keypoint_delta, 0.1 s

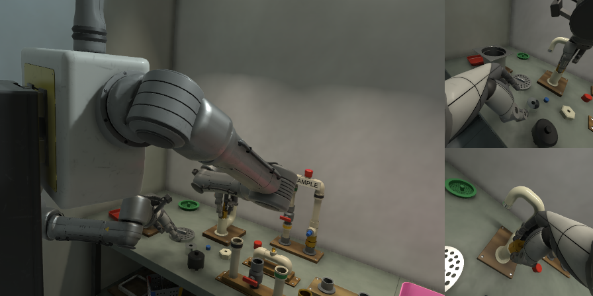R 55 527 1185, 1 100 -1, 53 1 85, 28, tips 15 27 134, 26 69 137, 7 72 135, -11 44 71. L -104 543 1024, 63 74 24, 36 0 -93, 33, tips 13 -17 134, 16 -84 135, 6 -47 80, -11 -44 71. Base. Camera 633, 2 23 97, 100 -9 0

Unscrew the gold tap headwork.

R500500498524500523477499482t503526492i498487495m499488495r500500498 L500500500498500504502500496t500501500m500500499r500500499 B500500500
